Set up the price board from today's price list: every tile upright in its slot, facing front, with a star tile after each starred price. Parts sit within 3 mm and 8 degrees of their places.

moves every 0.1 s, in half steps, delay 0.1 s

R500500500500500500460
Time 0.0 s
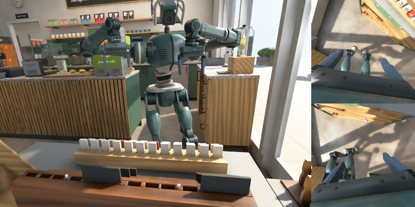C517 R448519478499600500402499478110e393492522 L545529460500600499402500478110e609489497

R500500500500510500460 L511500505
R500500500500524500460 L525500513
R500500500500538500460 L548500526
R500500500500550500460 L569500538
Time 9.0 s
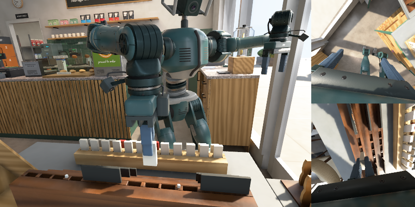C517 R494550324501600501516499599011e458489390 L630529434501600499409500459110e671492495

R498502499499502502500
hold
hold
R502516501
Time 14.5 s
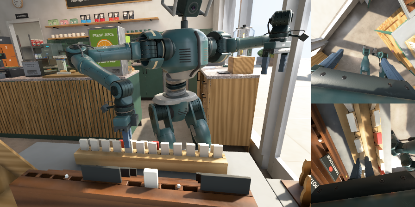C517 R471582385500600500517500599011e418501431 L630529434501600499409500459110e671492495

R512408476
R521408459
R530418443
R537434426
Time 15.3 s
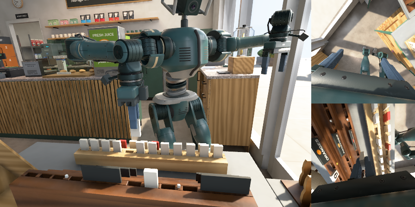C517 R483553361500600501517499599011e427495414 L630529434501600499409500459110e671491495

R549486402
R549490402
R549492402e585482437
R548494404
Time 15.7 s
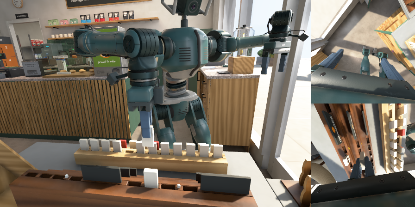C517 R494550340501600501517499599011e442491399 L630529434501600499409500459110e671491495

R544498409
R534508431
R523512453
R510510475
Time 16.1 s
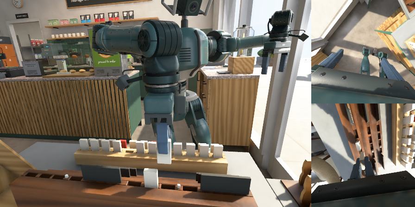C517 R504550323501600501517499599011e464490387 L630529434501600499409500459110e671491495

hold
hold
hold
hold
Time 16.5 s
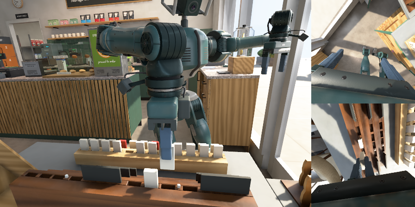C517 R504551322501600500517500599011e465491386 L630529434501600499409500459110e671491495

R499518502
R499538502
R499552502500498500500
R500554500
R500544500
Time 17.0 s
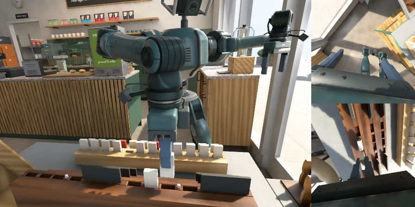C517 R504557322501600500516500599011e465493386 L630529434501600499409500459110e671491495

R500534500
R500526500
R499524502
R500514500
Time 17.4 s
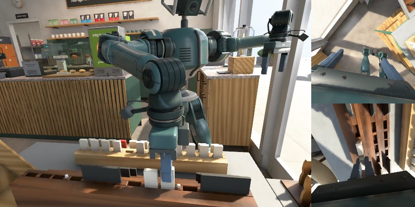C517 R504565322501600500516500599011e466497386 L630529434501600499409500459110e671491495

hold
hold
R499500502500500500515
hold
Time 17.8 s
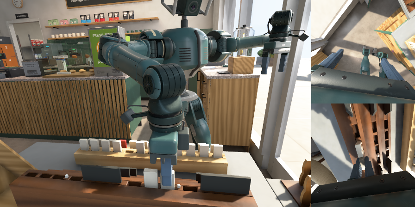C517 R504567322501600500516500599011e466498386 L630529434501600499409500459110e671491495

hold
hold
R501496498
R501478498
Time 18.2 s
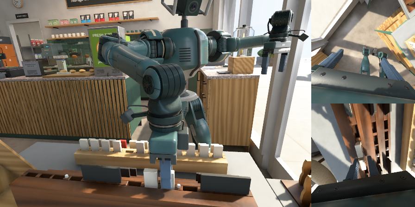C517 R504567322501600500516500599026e466498386 L630529434501600499409500459110e671491495

R500458503
R505440521
R510434541
R516456567
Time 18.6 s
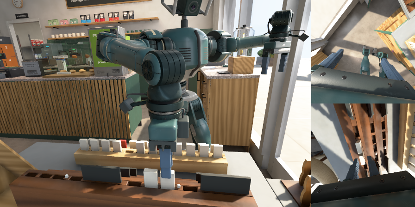C517 R504559323501600500516500599026e464494387 L630529434501600499409500459110e671491495

R520488587e447480527
R521516595
R522532594
R524540592
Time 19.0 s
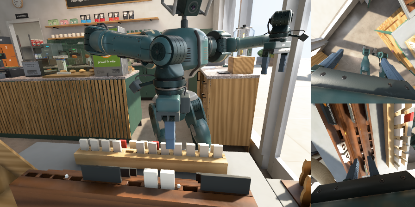C517 R508555340500600499516501599026e453490392 L630529434501600499409500459110e671492495

R522544591
R520544590
R520544590
R519546584
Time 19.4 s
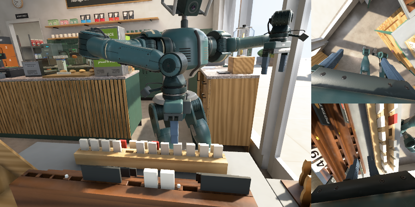C517 R512564360500600499516501599026e447493395 L630529434501600499409500459110e671492495

R518548579
R513542558
R509532536e505506496
R504518515e508500496
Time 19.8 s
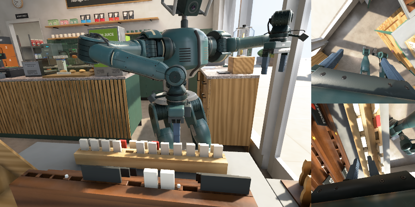C517 R515574376500600499516501599026e446496396 L630529434501600499409500459110e671492495

hold
hold
hold
R500510500
R500522500
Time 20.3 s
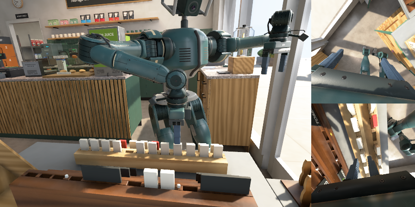C517 R516576377500600500516500599026e447496395 L630529434501600499409500459110e671492495

R500532500500502503500
R500534500
R502530501500500500500
R500520500500500500474
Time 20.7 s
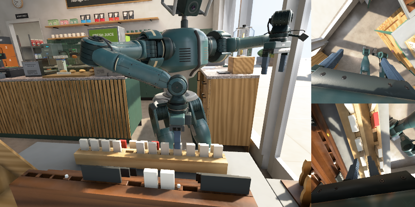C517 R516582377499600500517500599026e449498394 L630529434501600499409500459110e671492495

R500512500
hold
R500502500
hold
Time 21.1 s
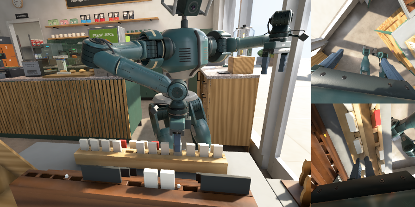C517 R516585377499600500517500599011e449499393 L630529434501600499409500459110e671492495

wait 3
R500476497
R500450490
R502434462
R498432433
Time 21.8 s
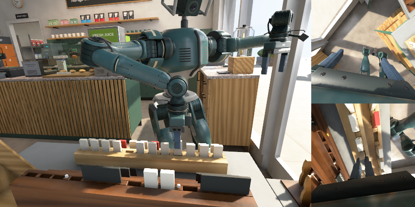C517 R516580377499600500517500599011e448498394 L630529434501600499409500459110e671492495

R499434411
R499442404e524474487
R499446397
R497450396
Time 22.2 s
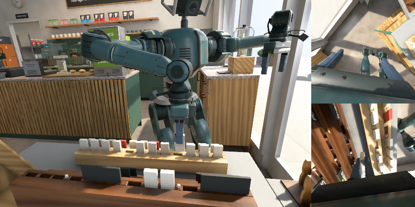C517 R516566360499600501517500599011e451493393 L630529434501600499409500459110e671492495

R498454398498500499500
R497454396
R497458396
R497464400
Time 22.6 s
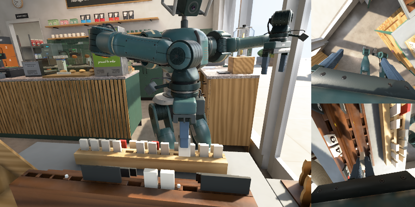C517 R516555338500600501517499599011e461491388 L630529434501600499409500459110e671492495

R497480420
R498496447
R498502472
hold
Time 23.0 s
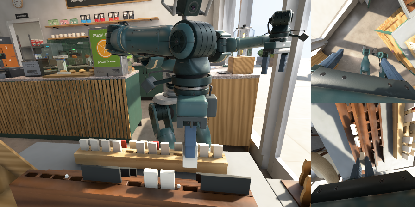C517 R516550320500600500517500599011e475491384 L630529434501600499409500459110e671492495

hold
hold
R498518499
R498536499500498500500
